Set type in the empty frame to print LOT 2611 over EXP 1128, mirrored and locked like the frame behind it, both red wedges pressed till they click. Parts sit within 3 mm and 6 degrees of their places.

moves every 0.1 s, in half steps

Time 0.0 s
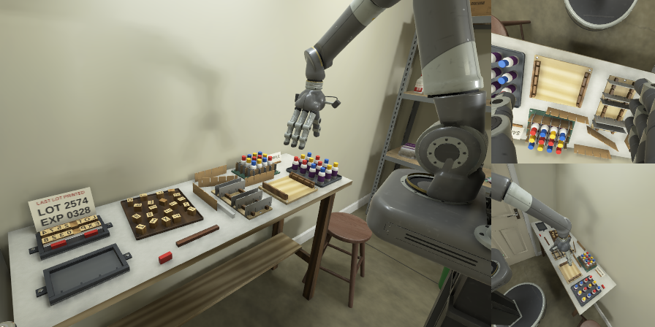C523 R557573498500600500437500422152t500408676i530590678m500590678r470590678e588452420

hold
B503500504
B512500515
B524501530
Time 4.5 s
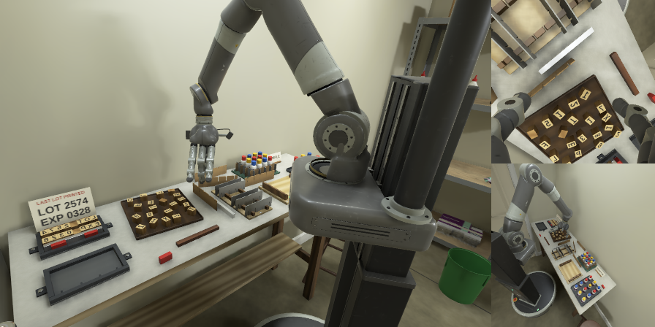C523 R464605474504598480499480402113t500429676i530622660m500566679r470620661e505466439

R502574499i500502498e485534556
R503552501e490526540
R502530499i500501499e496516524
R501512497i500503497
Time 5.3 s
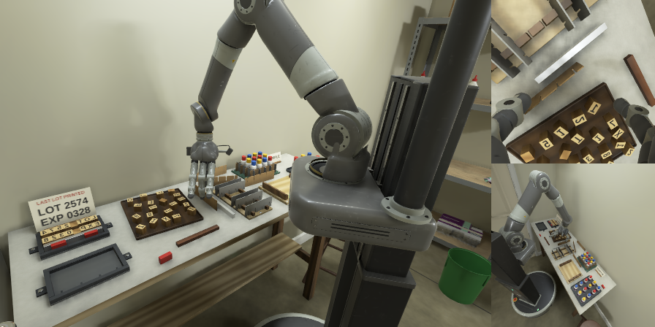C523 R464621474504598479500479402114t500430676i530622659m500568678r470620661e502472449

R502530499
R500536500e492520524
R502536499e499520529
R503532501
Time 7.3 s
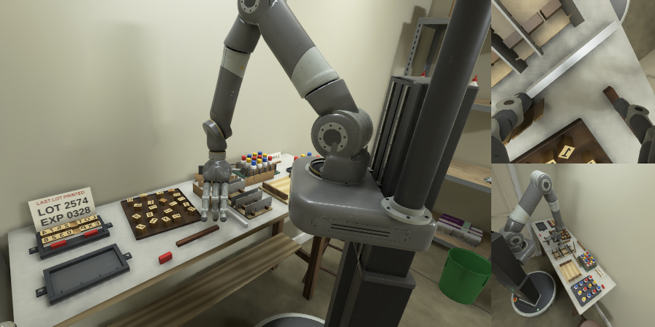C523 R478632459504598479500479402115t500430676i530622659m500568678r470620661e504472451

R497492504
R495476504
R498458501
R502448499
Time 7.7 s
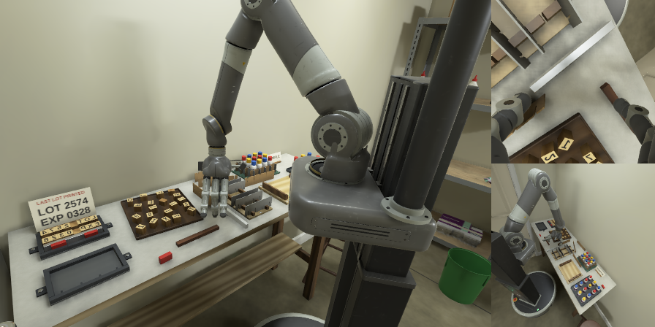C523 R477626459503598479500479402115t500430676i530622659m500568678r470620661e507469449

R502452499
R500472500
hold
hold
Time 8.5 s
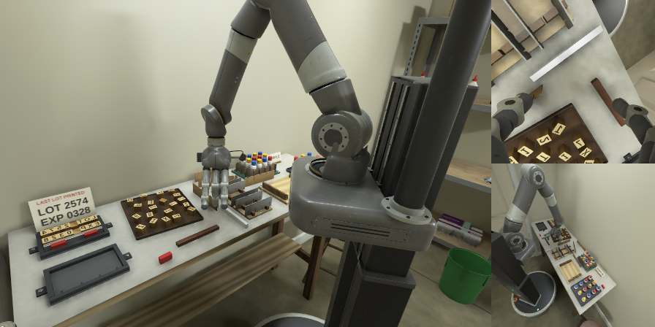C523 R476619456504598481507481402106t500434676i530623658m500563678r470620661e511463443

R472488418512442506500m500487500
R469506408512434507500t500505500m500487500
R473526415512438507500t500504500m500488495
R480550439508454507500t500506500m500488489
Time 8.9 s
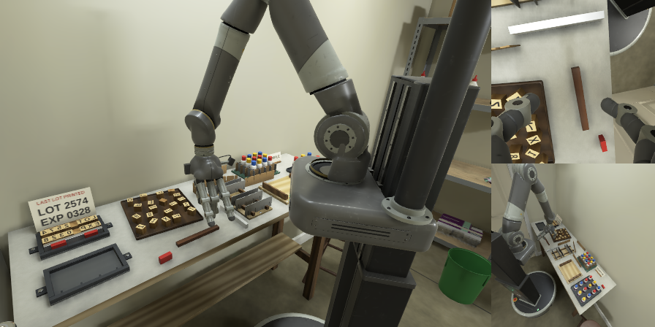C523 R470620439506600493551491415081t500442676i530625657m500547677r470620661e507462431

R486566458504470505500t500508500m500487483
R491558476502482504500t500510496m500489488
R494536487499490503500t500512490m500489493
R499516494499496503500t500512486m500490498
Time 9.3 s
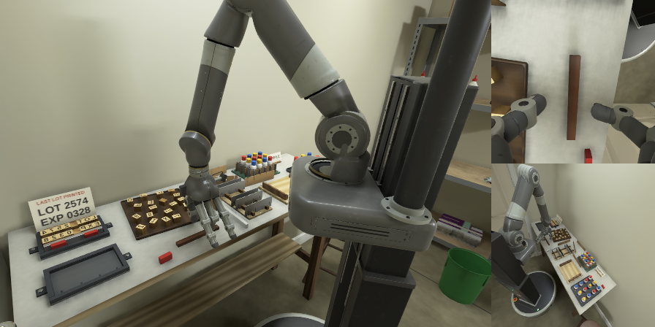C523 R467631432504600496564494424058t500451674i530625657m500533661r470620661e496469430

Rt500513486m500489500
Rt500510491m500495500
Rt500507496m500495500
Rt500505499
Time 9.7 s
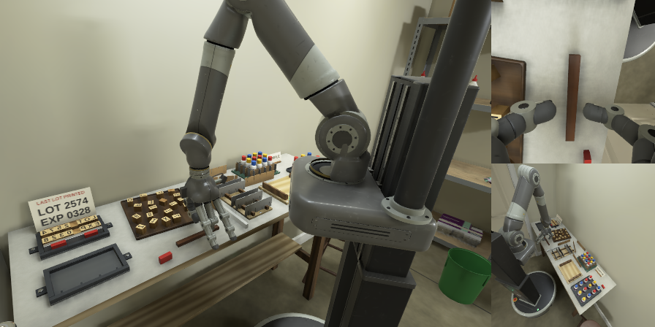C523 R467632432503600495565494424031t500468658i530625657m500522660r470620661e496469430

Rt500505500m500498500
Rt500505501
Rt500507500
hold
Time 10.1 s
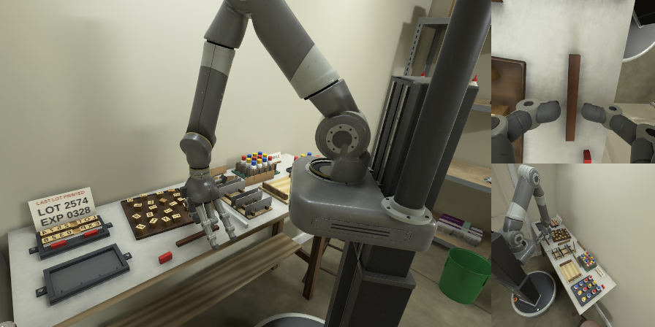C523 R468632432503600495565494424023t500473658i530625657m500520660r470620661e496469430

Rt500501499m500498499
Rt500502498i500496504m500493497r500502498
Rt500500499i500500501m500498499r500505496
Rt500503499i500496503m500496498r500503498
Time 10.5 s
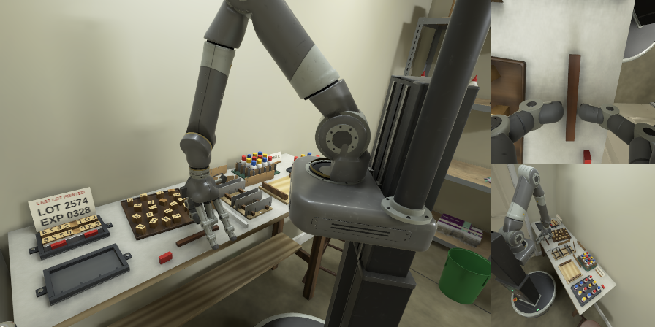C523 R468632432503600495565494424016t500476657i530623658m500516658r470619662e496469430

Rt500501501i500501499m500504501r500505496
R499502498i500503497r500504497
R495508494i500505496m500504502
R492516488i500505496
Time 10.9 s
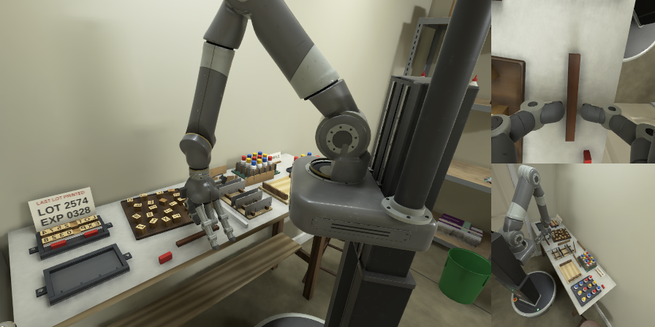C523 R467633431503600495565494424019t500477657i530622660m500519659r470624658e495470430

R492522488i500503497
R494524492
R498520496i500502498
R499512498
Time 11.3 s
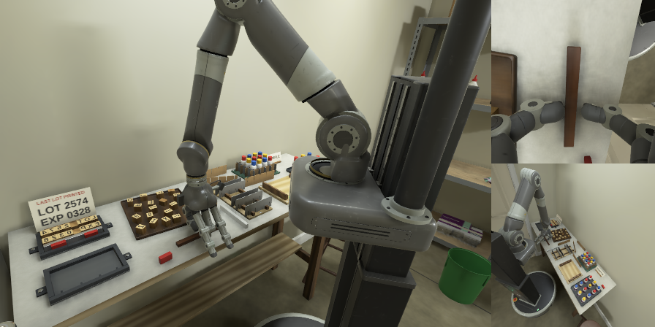C523 R466638429504600495565494424019t500477657i530622659m500520660r470625657e491474429

R500506500
hold
hold
hold
Rt500505500i500502498m500495500
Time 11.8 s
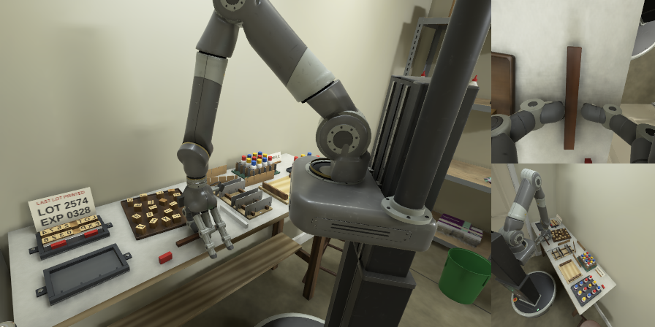C523 R466639429503600495565494424019t500477658i530623659m500520660r470625657e490474430

hold
Rm500495500
Rt500504500m500495500
Rm500495500
Rt500499500m500499500
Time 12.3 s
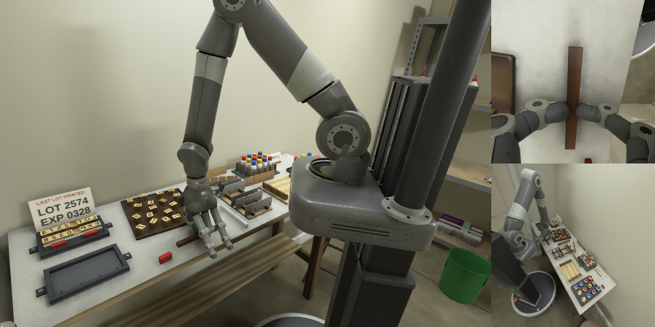C523 R466638429503600495565494424009t500482658i530622659m500514661r470625657e490474430

Rt500500499i500501499m500497498r500497502
Ri500498501m500497497r500493506
Rt500502499i500497502m500496498
Rt500503499i500498502r500494505
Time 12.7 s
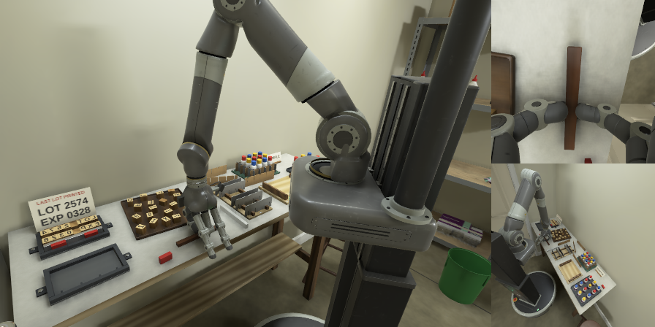C523 R466639429503600495565494424009t500481658i530617664m500513660r470619661e490474430

R499496498m500497499r500493505
R496490497i500502498r500494505
R484478490
R465468479
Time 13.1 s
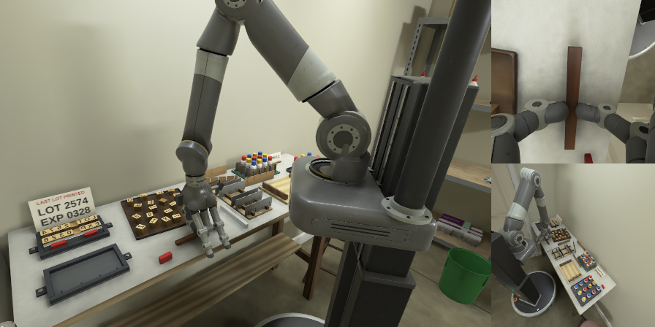C523 R465637429503600495565494424008t500482658i530615666m500514660r470614666e492473429

R445462464r500501499e507484454
R427460453e499492447
R416468445e490502452
R408480442i500505496r500499500e480514459
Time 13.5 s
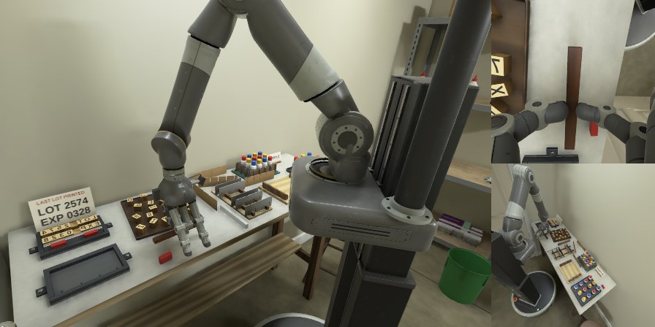C523 R449628419503600495565494424008t500482658i530612668m500514661r470614666e492471418

R407490440e470526461
R406496438501500502500r500497502e467532463
R405500441
R405500441
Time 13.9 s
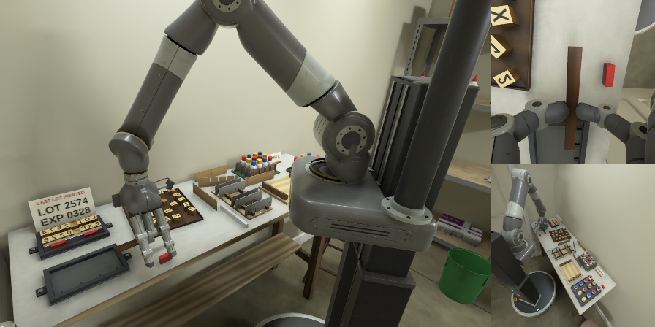C523 R428627406503600496565495424008t500482658i530612667m500514661r470611667e484478410

R408502442
R413508444
R419512448
R427516455
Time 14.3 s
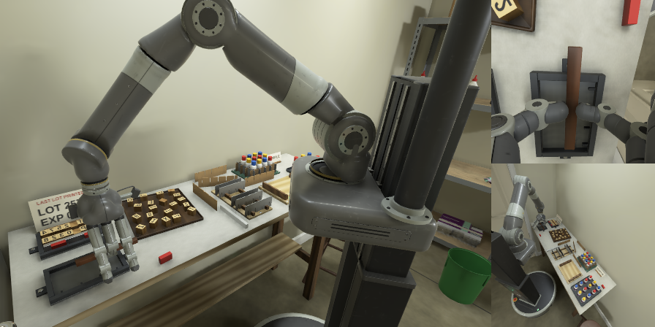C523 R409628394504600496565495424008t500482658i530612667m500514661r470610668e476489404

R443516465
R462512476
R478504486
hold
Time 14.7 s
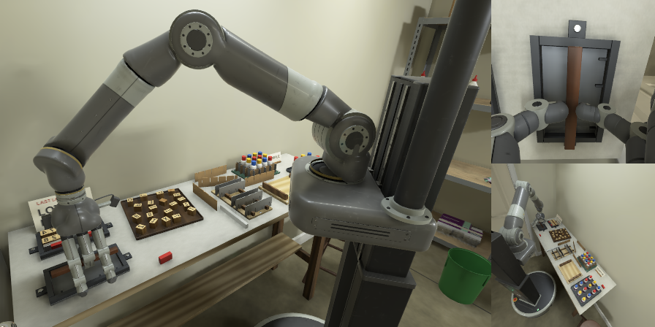C523 R399631388504600496565495424008t500482658i530612667m500514661r470610668e471497401

R498500501
R501500502501500502500
hold
hold
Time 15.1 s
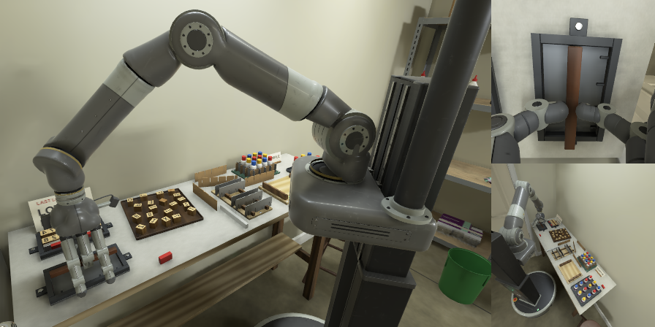C523 R399631388503600496565496424008t500482658i530612667m500514661r470610668e471497400

R500500500
hold
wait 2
R501508502503500496500
R502516504505502493500e491522482
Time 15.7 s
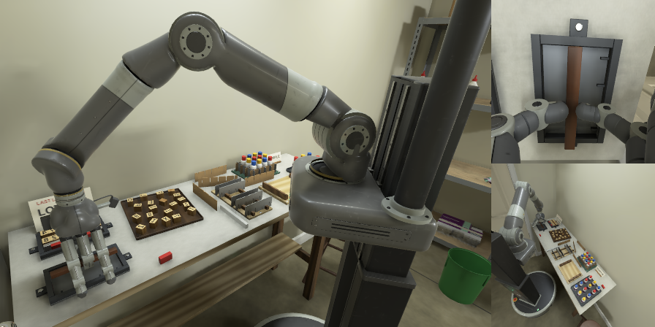C523 R399631388503600497565496424008t500482658i530612667m500514661r470610668e471498400

R501518502e492520484
R500514500502500499500
R500508500
R497504499
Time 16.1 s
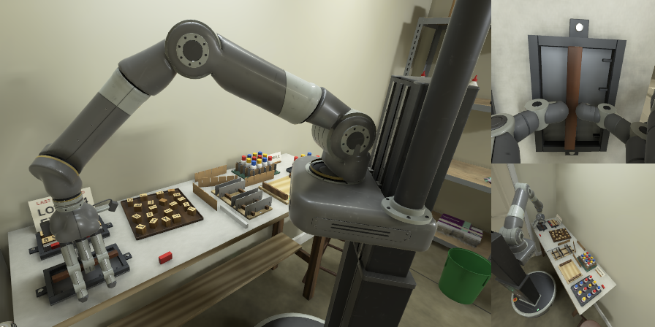C523 R399635389506600499564496424008t500482658i530612667m500514661r470610668e470501398

R496500497
R496500497
R497502499497500504500
R500504500495500504500
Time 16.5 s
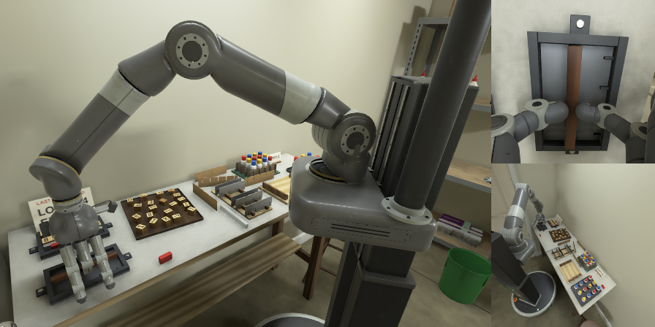C523 R398635388505600498564496424008t500482658i530612667m500514661r470610668e469502398

R503504501494500505500
R503506501495500507500
R501508502
R501510502
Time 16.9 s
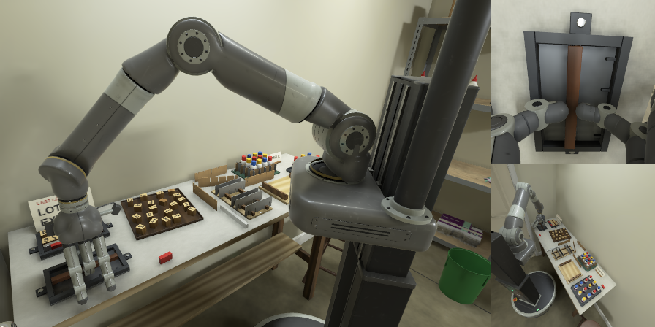C523 R399637388501600495565496424008t500482658i530612667m500514661r470610668e470500400

hold
hold
hold
Rt500502499i500504497m500497499
Rt500501500i500501499m500499500
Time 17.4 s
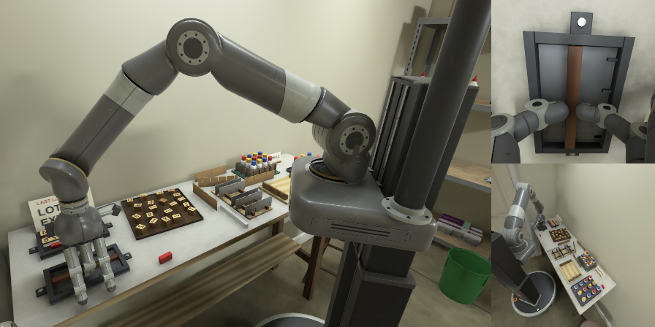C523 R399637388501600495565496424008t500482658i530612667m500514661r470610668e470501401

Rt500499500i500501500m500501500
Rt500497500m500502500
Rt500496500i500501499m500504500
Rt500492500i500506495m500510500r500506496
